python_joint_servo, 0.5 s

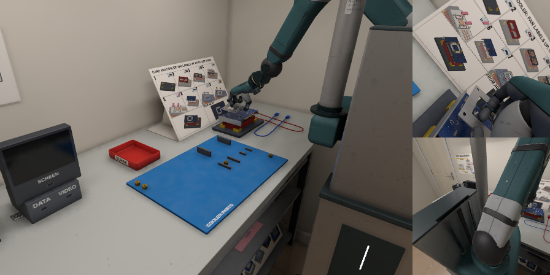R joints -79 38 115 -16 -14, 163 558 98, 16 9 -98, 0 100 9, 5, tips 18 32 107, 18 59 108, 7 45 63. Torso joints 714. Base. Camera -784 44 478, 74 52 -43, 59 -81 2
arm.servo_j([-1.376, 0.660, 2.002, -0.272, -0.240])
arm.gripper.move(0.005)
arm.move_thumb(0.018, 0.032, 0.107)
arm.move_index(0.018, 0.059, 0.108)
arm.move_middle(0.007, 0.045, 0.063)
torso.move(0.714)
base.move(0.000, 0.000, 0.000)

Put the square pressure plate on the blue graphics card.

arm.servo_j([-1.381, 0.660, 2.002, -0.273, -0.237])
arm.gripper.move(0.000)
arm.move_thumb(0.017, 0.034, 0.105)
arm.move_index(0.019, 0.053, 0.105)
base.move(0.021, -0.001, -0.023)
